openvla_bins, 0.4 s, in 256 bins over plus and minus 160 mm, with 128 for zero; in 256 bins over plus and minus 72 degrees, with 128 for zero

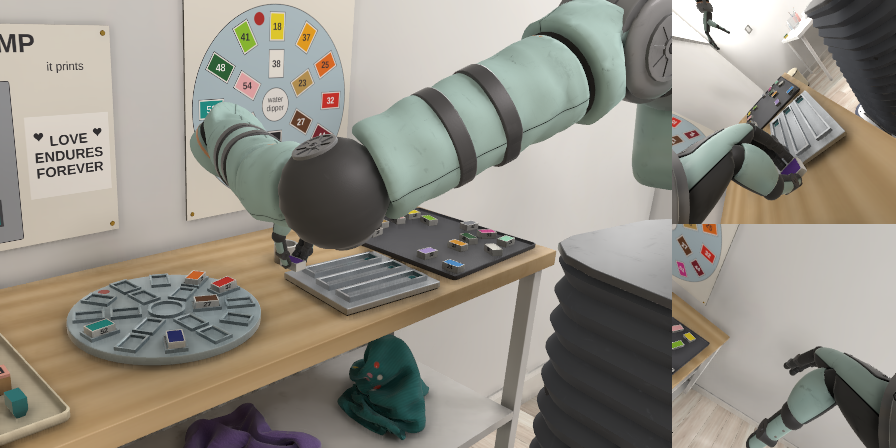R 430 -298 1269, -5 95 31, -55 -29 79, 81, tips 13 -10 103, 18 89 104, 3 90 105. L -57 45 925, -2 94 35, -66 25 -71, 14, tips 13 -26 104, 18 -52 105, 3 -52 105. Base. Camera 1199, 5 -95 -31

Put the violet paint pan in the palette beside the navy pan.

128 128 128 128 128 128 255 128 128 128 128 128 128 128 128 128 86 147 63 128 128 128 1 128 128 128 128 128 128 128 128 128 128 128 128
